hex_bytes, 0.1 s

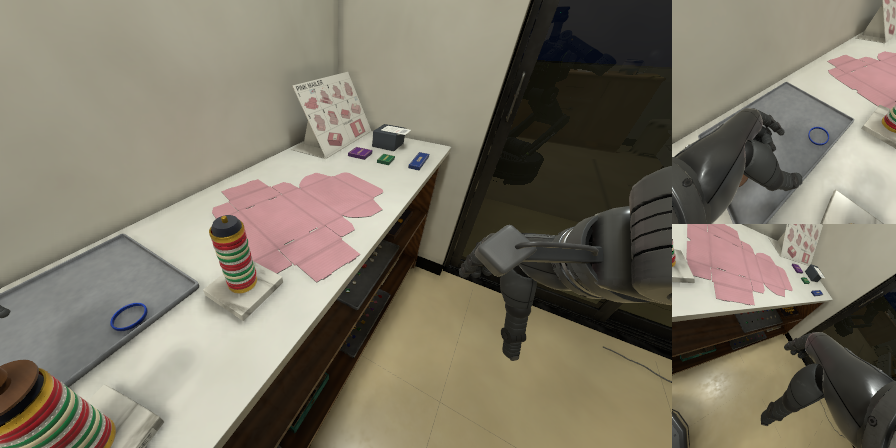R 193 288 216, 0 100 0, 0 0 100, 96, tips 15 -12 123, 21 106 124, 4 106 125, -13 107 122, -28 104 102. L -457 329 199, 43 87 25, 55 -3 -84, 45, tips 15 -6 125, 15 -88 126, 6 -43 74, -10 -40 66, -22 -39 60. Base. Camera 1266, 0 60 80, 100 0 0

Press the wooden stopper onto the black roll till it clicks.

8008008008008008000008008008008008008008008008008008008008008008006DF7BF7FD85A7E3759870800800800800800800800800800800800800800800800800800800
